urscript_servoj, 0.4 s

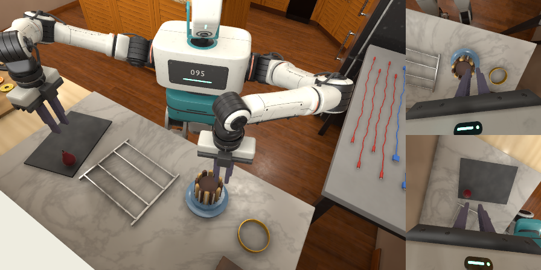R joints 141 66 -116 99 -67 107 129, 399 -379 1056, 0 0 -100, -99 12 0, 27. L joints 116 27 -95 86 -68 100 -122, 473 128 1029, 0 4 -100, 2 100 4, 17. Torso joints 288. Base. Camera 812 98 1618, -63 -6 -77, -15 99 5
servoj([2.4550, 1.1440, -2.0284, 1.7278, -1.1704, 1.8697, 2.2553]) # right
rq_move(201) # right
servoj([2.0275, 0.4682, -1.6621, 1.4980, -1.1943, 1.7486, -2.1289]) # left
rq_move(222) # left
set_torso([0.288])
set_base([0.000, 0.000, 0.0000])

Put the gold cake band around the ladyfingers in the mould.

servoj([2.0277, 0.4687, -1.6688, 1.4851, -1.1933, 1.7499, -2.0873]) # left
rq_move(142) # left
